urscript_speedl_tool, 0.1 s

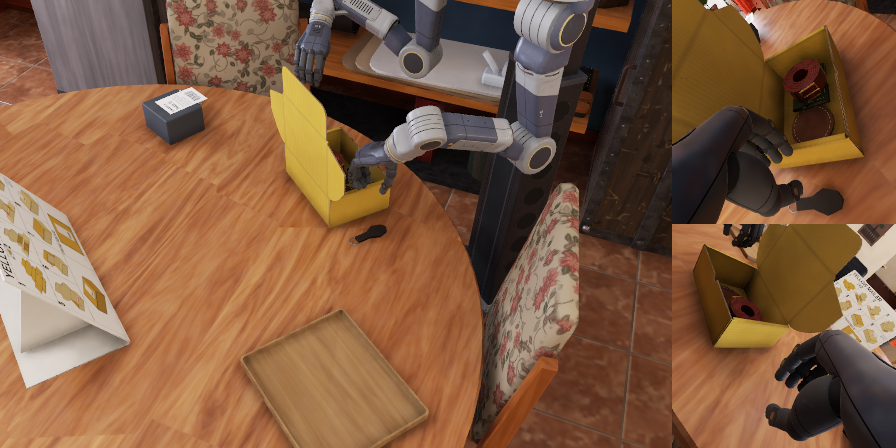R -31 901 1524, -6 97 -25, -23 -25 -94, 26, tips 15 26 124, 21 67 125, 4 67 125, -13 68 122, -27 70 110. L 104 916 1115, -1 100 0, 77 1 -64, 28, tips 15 -26 125, 21 -68 125, 4 -68 125, -12 -69 122, -28 -71 109. Base. Camera 1038, 1 68 73, 100 -2 0

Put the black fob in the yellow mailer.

speedl(in_tool([0.001, 0.003, 0.000, 0.00, 0.00, 0.00]), a=5) # right
rq_move(185) # right
set_thumb([0.000, 0.000, 0.000]) # right
set_index([0.000, 0.000, 0.000]) # right
set_middle([0.000, 0.000, 0.000]) # right
set_ring([0.000, 0.000, 0.000]) # right
set_little([0.000, 0.000, 0.000]) # right
speedl(in_tool([-0.037, 0.090, 0.076, 0.01, 0.00, 0.34]), a=5) # left
rq_move(160) # left
set_thumb([0.000, 0.012, 0.000]) # left
set_index([0.000, -0.012, 0.000]) # left
set_middle([0.000, -0.010, 0.000]) # left
set_ring([0.000, 0.000, 0.000]) # left
set_little([0.000, -0.012, 0.000]) # left
set_base([0.000, 0.000, 0.00])
